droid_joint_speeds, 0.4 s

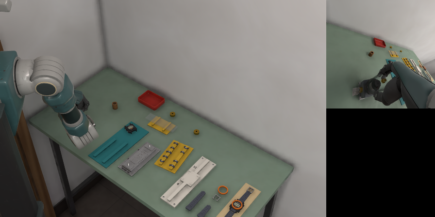R joints 10 11 -31 96 -22 -109 105, 448 -152 904, 4 1 -100, 16 -99 0, 39, tips 13 19 124, 24 74 125, 6 72 125, -10 43 56, -22 42 51. Torso joints 895. Base. Camera -1030 -466 2241, 73 -3 -68, -6 -100 -2

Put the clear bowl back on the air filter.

[0.04, -0.06, 0.04, -0.07, 0.01, -0.09, 0.14, 0.54, -0.013, -0.080, 0.021, 0.005, 0.048, 0.010, -0.002, 0.036, 0.009, 0.000, 0.000, 0.000, 0.000, 0.000, 0.000, 0.000, 0.000, 0.000, 0.000]
